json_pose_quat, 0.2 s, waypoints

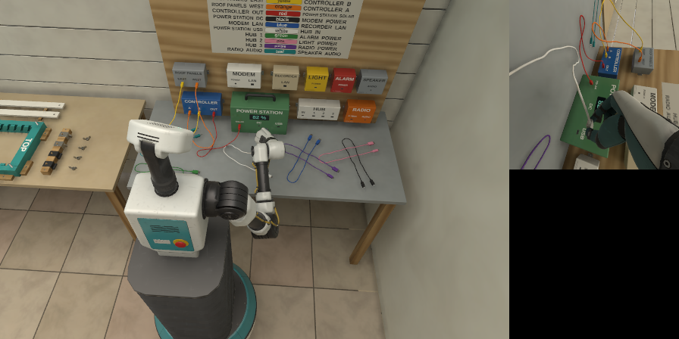R 556 -297 954, 71 -36 -61, 46 89 0, 4, tips 14 33 124, 15 59 126, 6 45 63, -10 43 56, -22 42 51. Base. Camera -543 -276 2168, 60 2 -80, 6 -100 1
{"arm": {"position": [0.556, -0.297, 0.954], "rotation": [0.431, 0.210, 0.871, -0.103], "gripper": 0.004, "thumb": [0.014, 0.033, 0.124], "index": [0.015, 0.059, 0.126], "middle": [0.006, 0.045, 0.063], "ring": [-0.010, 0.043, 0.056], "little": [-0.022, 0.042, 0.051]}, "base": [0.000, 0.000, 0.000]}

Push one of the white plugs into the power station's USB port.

{"arm": {"position": [0.536, -0.289, 0.970], "rotation": [0.432, 0.162, 0.883, -0.087], "gripper": 0.000, "thumb": [0.016, 0.051, 0.118], "index": [0.019, 0.040, 0.119], "little": [-0.021, 0.041, 0.052]}}
